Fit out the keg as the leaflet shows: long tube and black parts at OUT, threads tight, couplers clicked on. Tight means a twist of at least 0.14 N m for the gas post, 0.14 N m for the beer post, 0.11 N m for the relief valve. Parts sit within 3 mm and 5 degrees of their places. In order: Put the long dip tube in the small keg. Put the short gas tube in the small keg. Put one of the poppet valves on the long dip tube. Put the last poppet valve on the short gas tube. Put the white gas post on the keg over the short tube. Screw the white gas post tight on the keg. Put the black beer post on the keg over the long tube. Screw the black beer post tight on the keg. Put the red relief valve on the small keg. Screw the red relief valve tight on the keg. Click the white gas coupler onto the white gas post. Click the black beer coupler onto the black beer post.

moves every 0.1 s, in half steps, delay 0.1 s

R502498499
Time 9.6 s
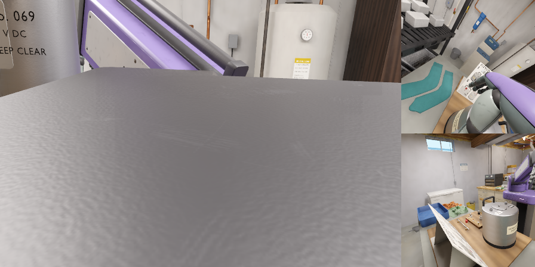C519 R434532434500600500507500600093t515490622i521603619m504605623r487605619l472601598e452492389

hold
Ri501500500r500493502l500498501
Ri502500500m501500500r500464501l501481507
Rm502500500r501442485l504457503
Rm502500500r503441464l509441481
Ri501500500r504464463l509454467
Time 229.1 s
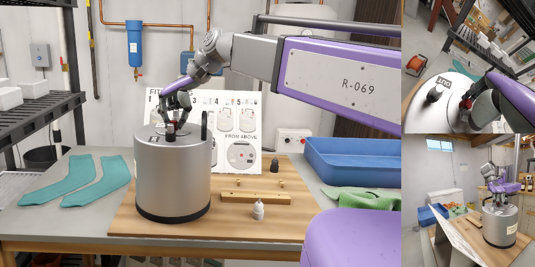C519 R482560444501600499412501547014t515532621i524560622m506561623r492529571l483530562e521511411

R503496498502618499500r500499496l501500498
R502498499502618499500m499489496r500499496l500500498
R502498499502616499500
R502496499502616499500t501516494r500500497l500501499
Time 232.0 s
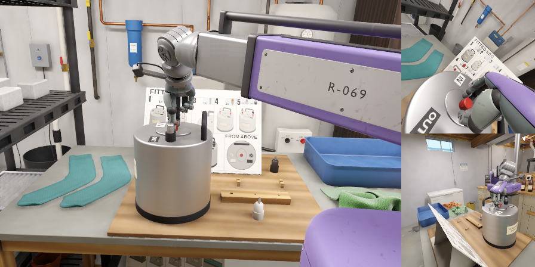C519 R482561444501600499475501597026t515527622i524567623m506568623r491530574l482530564e511511400

R503496500501380504500r500501503l500502505
R503496500501380504500l500501502
R501496502500380503500r500500501l500501502
R501496502500380503500
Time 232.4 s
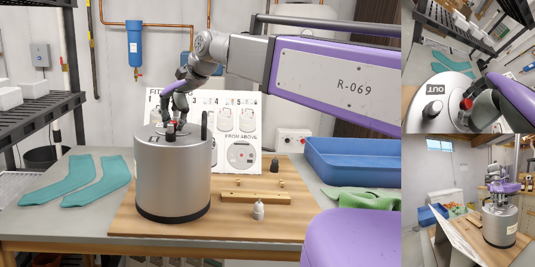C519 R483560444502600500412501548026t515527622i524568623m506568623r492531577l482532569e522511415

R501496502498380504500
R503496500497388502500l500500501
R503496500497424502500
R503496500498466501500
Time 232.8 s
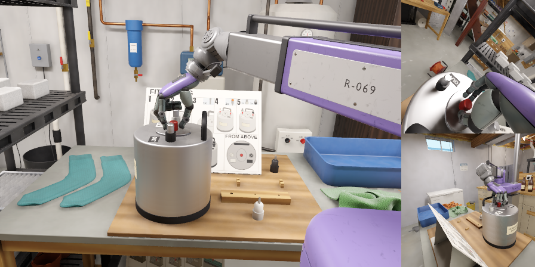C519 R482560444501600501404501473026t515527622i524568623m506568623r492531578l482532570e520511434

hold
hold
hold
Rt500503500i499499500m500495499
Rt500504500i499498500m500494499
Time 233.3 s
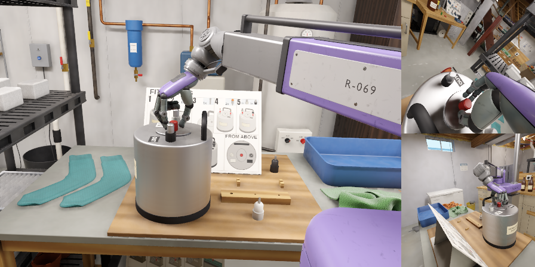C519 R483560444500600500406500467026t515527622i524568623m506568623r492531578l482532570e520511435

R502498499t500504500m500494499
R502498499500502500500t500504500i500497500m500496500
R502498499500504500500t500499500m500501500
R502498499500508500500i500497500
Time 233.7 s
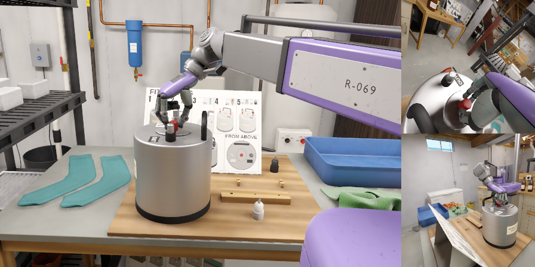C519 R482560444500600500405500468018t516530622i523565623m506562623r492531578l482532570e520511435

R502498499500518500500i500497500
R502498499500536500500
R500498497500564500500
R503498498501586502500t500507498m500497499r500500499l501500500
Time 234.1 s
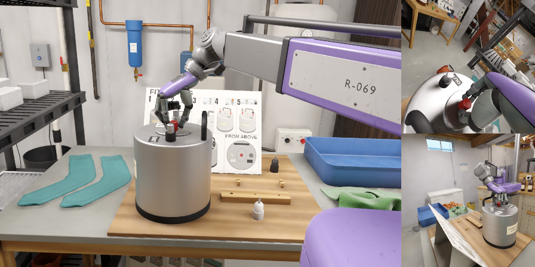C519 R482560444501600499401501484019t515529622i524563623m506564623r492531578l482532570e522511429

R503498498503600500500t501513496i499496499m500494498r500499496l501499496
R503498498503604500500t502519494i499492498m500491497l502499496
R500496497502606499500t503520493i498489497m500491496r500499496l502499496
R500496497503606500500r500499496l502500496
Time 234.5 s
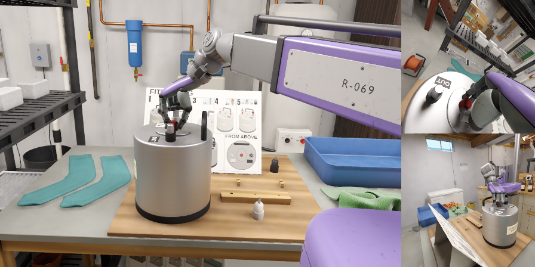C519 R483560444500600499413501549014t515533621i524562623m506561622r492530575l483531567e521512411

R499496498503606500500t503520492i498488497m499490496r500499496l501499496
R499496498503604500500r500499496l501499496
R500496500502604499500t504520492r500499496l500499496
R502496499502604499500i498490497r500499496
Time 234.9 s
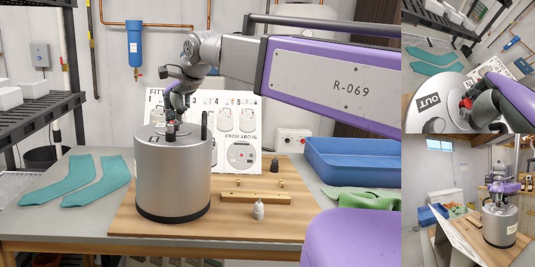C519 R482560444500600499466501594013t514533621i523560622m505560622r492529571l484530561e510512400

R502496499502606499500m500492496r500499496l500500498
R502496499502600499500r500500496l501501498
R502494499500578497500
R500494500500554497500
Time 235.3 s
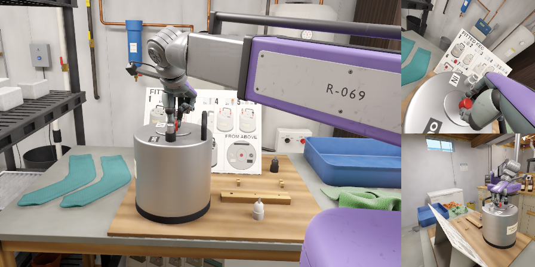C519 R482560444499600500533500594013t514533621i523561622m505560622r492528566l484530558e494512400

R500496500500538497500r500500497
R502496499499534498500
R502494499499532498500
R502494499499532498500
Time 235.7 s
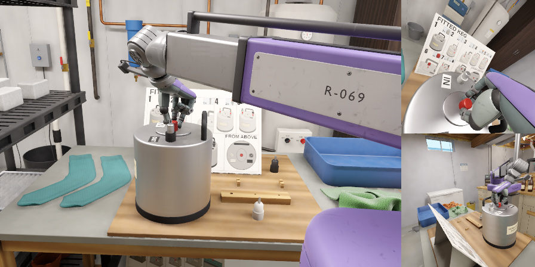C519 R482560444500600500557500582013t514533621i523561622m505560622r492529565l484531557e488511402

R502496499500532500500
R502494499500532500500
R502494499500522500500
hold
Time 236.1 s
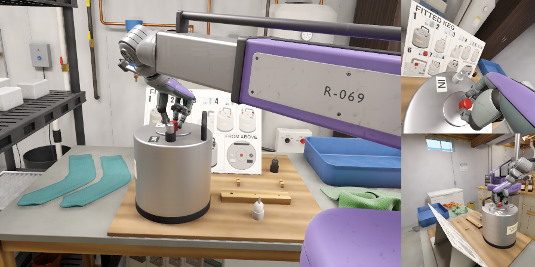C519 R482560444500600500573500568013t514533621i523561622m505560622r492528565l484531557e483511406

hold
Rt505514494i499493498m501495498r499500498
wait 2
R500492500t505517494i499492498m500494498
Rt505519492i498491497m499493497l500500501
Rt505521491i498489497m499491496
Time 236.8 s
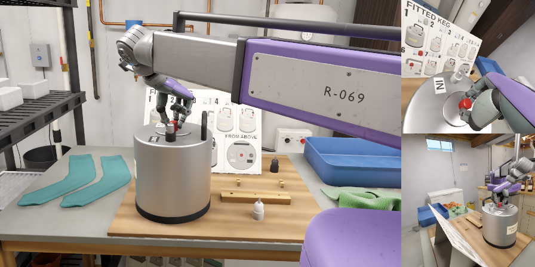C519 R482560444500600500575500567014t514532621i524561623m506561622r492528565l483531557e483511406

hold
hold
R503492500500522500500t505520492
R503492500500544500500
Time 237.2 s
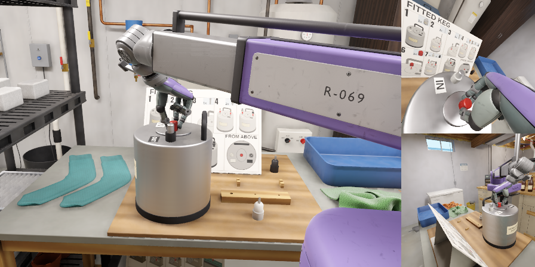C519 R482560444500600500575500566013t514533621i523561623m505560622r492528565l483531557e482511406

R501492502500552500500
R500492500500544500500
R502492499500540500500
R503492500500538500500
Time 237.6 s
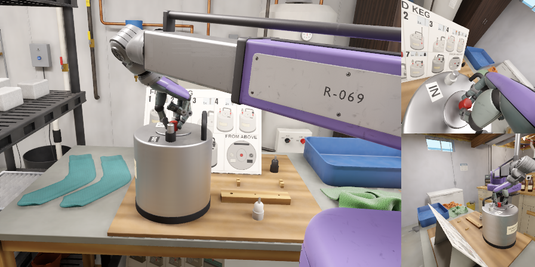C519 R482560444500600500592500540013t514533621i523561623m505561622r492528565l483531557e477511413

R503492500500538500500
R503492500500536500500
R502492499500524500500t508521492
hold
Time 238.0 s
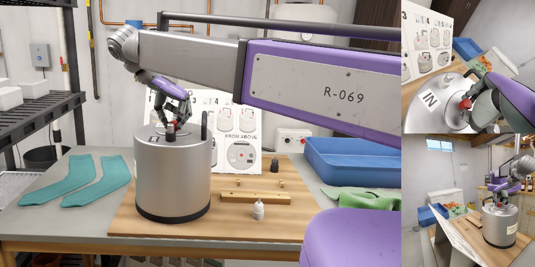C519 R482560445500600501599500516013t512533621i524560622m505561622r492528565l483531557e474511419

hold
Rt507516494i498493498m500492497
Rt502506498i499497499m500497499r500500499l501500500
R503492498500492500500t500499500i500501500m500501500r500499500l500500499
R503494498500478500500r499500500l500500501
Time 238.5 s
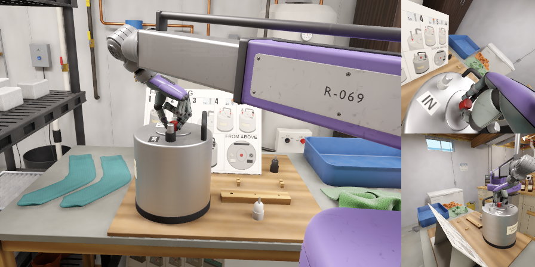C519 R482560445500600500599500515015t513532622i523561623m506562623r492528565l483531556e474511419

R503496498500448500500r500501500l500500501
R502498499500422500500t500500499i500501500m500501499r500501500
R503498498500404500500t499498499i500503500m500503499
R503498498500398500500t500495500i500506501m500506500r500500503l500500504
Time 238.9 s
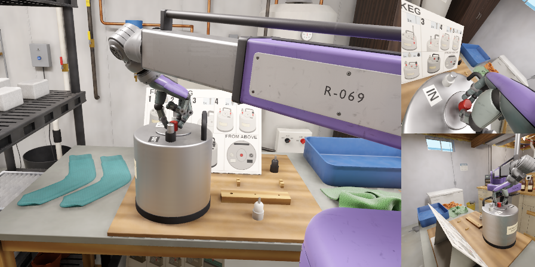C519 R482560445500600500586500552019t513530621i524563623m505564622r492529565l483531557e481511408

R503498498501398502500t501496500i500505500r500501507l500500505
R502498499501404502500t502498501m501502501l500501509
R503498498501438502500t502500501r500502505l500501506
Rt501501500r500502506l500501505
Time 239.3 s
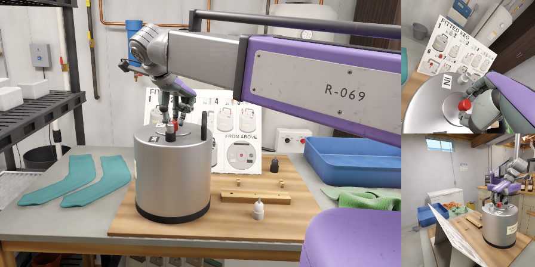C519 R482560445501600499536500593028t514526622i524568623m506569623r492530572l482531564e495511400

Rr500501503l500501504
R502498499501500502500r499501503
R502498499l500501504
Rt500503500i500499500m500496500r500500501
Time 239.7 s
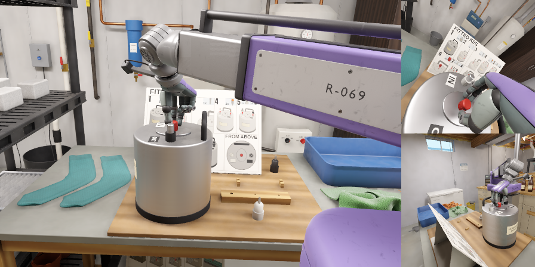C519 R482560444500600500531500595027t515527622i524568623m506569623r491532578l482532569e496511399

Rt500504500i500497500m500495500
Rm500495500l500500501
Rt500504500i500497500m500495500
R503498500500502500500i500497500m500495500
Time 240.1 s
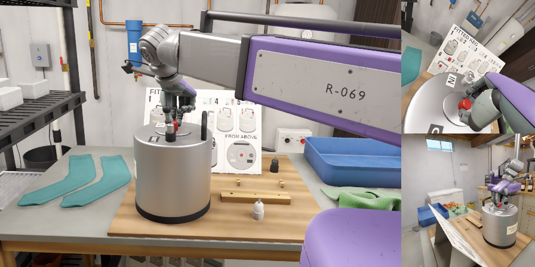C519 R482560444500600500531500595019t515530622i524565623m506563623r491532578l482532570e496511399

R502498499500504500500t500499500i500497500m500499499
R502498499500514500500i500497500m500500499
R502500499500526500500i500497500
R502500499500536500500i500497500
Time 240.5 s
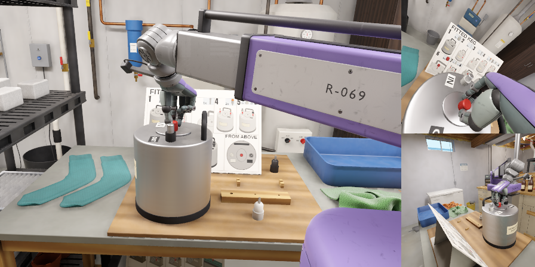C519 R482560445500600500540500592019t515529622i524562623m507563623r491532578l482532570e493511400

R502498499500540500500t501506499i500499500m500497499
R500498500500542500500t502515496i499495499m499493498r500499496l501500497
R500498500500542500500t502520493i498492498m499490496l502499496
R502498499499540498500t502514495i499494499m499491497r500499496
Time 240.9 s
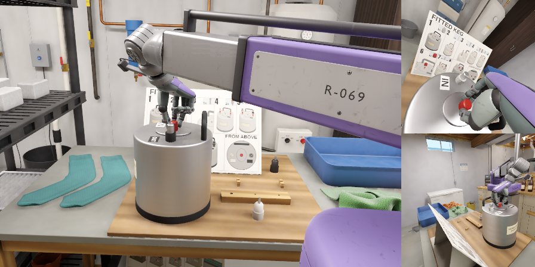C519 R482560445499600500564500577014t513532621i524560622m506563623r492531576l482532568e486511403

R503498500499540498500t504515495i499493498m500489496r500499496l502499496
R504498499500540500500t505516495i499492498m500488496r500499496l501499496
R504498499500540500500t507519493i498492498m499487495r500499496l501499496
R502498499500532500500t508521492i498491498m499486494r500499496l501500496
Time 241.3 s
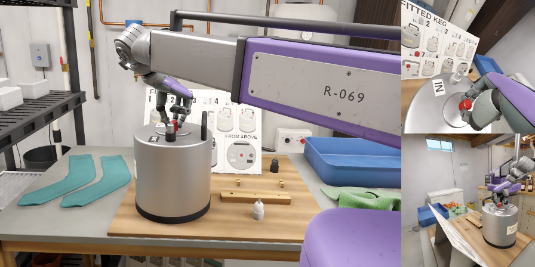C519 R482560445500600500582500557013t511532622i524559622m506562623r492530572l483530563e481511408

R502498499499518498500t509523491r500499496l501500497
Rr500499496l501500497
Rr500499496l500500498
hold
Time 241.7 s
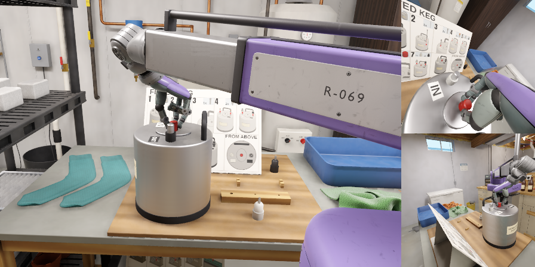C519 R482560445500600500586500551013t511532621i525558622m507562623r492528567l483530558e479511410

Rt511523491r500500497l500501499
hold
hold
Rt511523490i497491497m498486493r500501497
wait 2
Rt512522491
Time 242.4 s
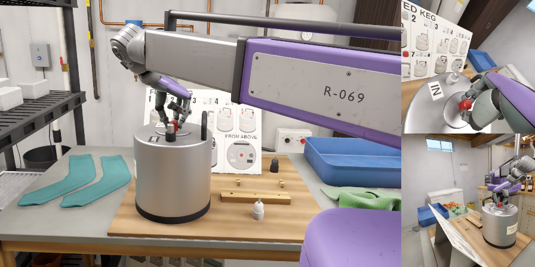C519 R482560445500600500586500551013t512533621i524559622m505561623r492529564l483531557e479511410

hold
hold
hold
Rt506522491m501487494
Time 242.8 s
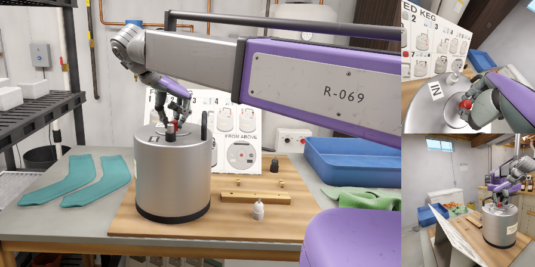C519 R482560445500600500586500551013t516532622i524559622m506561623r492529564l483531557e479511410

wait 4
R502498499
R502500499
hold
hold
Rt504522491
hold
hold
Rt502511496i499495499m500493497r500500499
R502498499501498502500t501500500i500499500m499500500r500499500l499500500
R502498499501492502500t500499500i500500499m500501500r499500500l500500499
R502500499500480500500i500500499r500501500l501500500
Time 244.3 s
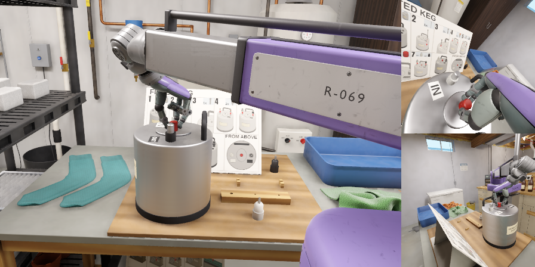C519 R482560445500600500585500553016t516531622i524561622m506563623r492529564l482531556e479511409

R502500499500456500500t500499500i500501500m500501500l501500500
R502498499500436500500
R504496499500424500500t500495499i500505500m500505499l500500501
R504496499500426500500t500495500i500506500r499499505l500500506
